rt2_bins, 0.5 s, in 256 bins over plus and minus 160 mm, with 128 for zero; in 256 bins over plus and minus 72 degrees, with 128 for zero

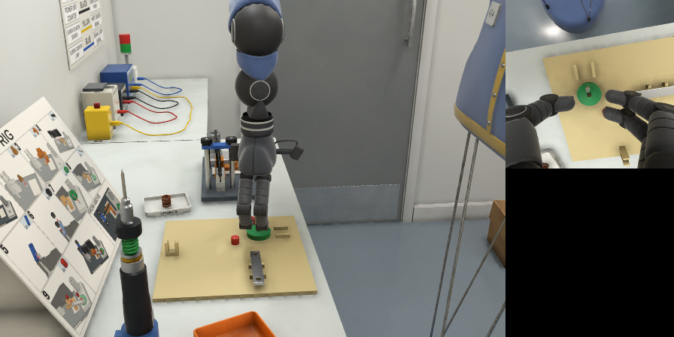R 613 79 44, 0 0 -100, 15 99 0, 45, tips 0 -35 158, 15 33 160, -15 33 160. Camera 622 989 520, 0 -93 -38, -100 0 -1

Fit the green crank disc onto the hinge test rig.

0 127 128 116 128 128 127 180 128 128 128 128 128 128 128 128 128
